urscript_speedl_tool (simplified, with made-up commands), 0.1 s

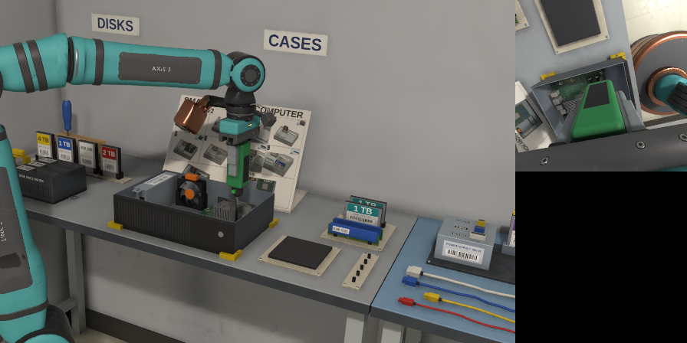R -23 429 1269, 0 100 0, -47 0 -88, 42. Base. Camera 1430, 2 32 95, 100 -5 0

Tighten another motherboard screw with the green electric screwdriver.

speedl(in_tool([0.001, -0.002, 0.062, 0.00, 0.00, 0.00]), a=5)
rq_move(181)
set_base([0.000, 0.000, 0.00])
